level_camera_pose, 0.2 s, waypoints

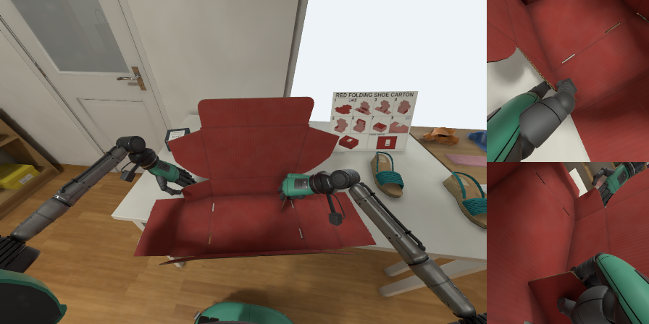R 160 511 354, 2 93 35, -99 -4 16, 0, tips 17 44 123, 26 58 126, 3 51 126, -13 47 121, -28 48 108. L -294 511 382, -31 95 -4, -94 -31 -15, 42, tips 55 -91 68, 26 -143 97, 4 -153 102, -17 -144 97, -39 -123 85. Base. Head 7 39. Camera 1357, -1 69 73, 100 1 0
R540628339502593535401496516000t500500500i500500500m500500500r500500500l500500500 L426628346469595496406469485042t500500500i500500500m500500500r500500500l500500500 B500500500 E500500

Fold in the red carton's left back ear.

R540630339502594535401497516000t492527485i494484493m502490495r501497499 L434629337472596496405472485042i501499499r500499500l500499500
